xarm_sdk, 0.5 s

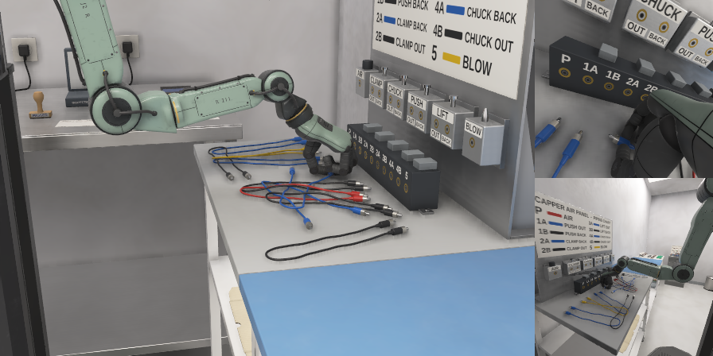R 622 67 -3, 6 17 -98, 95 -32 1, 1, tips 23 41 128, 25 69 131, 8 52 90, -13 48 80. Base. Camera 219 -1326 477, 17 93 -32, 98 -18 -1
arm.set_servo_cartesian([621.7, 67.2, -2.9, 179.6, -10.4, 71.3])
arm.set_gripper_position(6)
arm.move_thumb(22.6, 40.6, 128.3)
arm.move_index(24.8, 68.8, 130.9)
arm.move_middle(8.1, 52.1, 89.9)
arm.move_ring(-13.4, 48.3, 80.3)
base.move(0.0, 0.0, 0.0)

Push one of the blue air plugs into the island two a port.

arm.set_servo_cartesian([620.2, 67.3, -7.0, 179.8, -10.3, 71.3])
arm.set_gripper_position(3)
arm.move_thumb(23.6, 45.9, 126.0)
arm.move_index(25.6, 63.4, 128.4)
arm.move_middle(8.2, 52.0, 83.4)
arm.move_ring(-13.4, 48.3, 73.6)
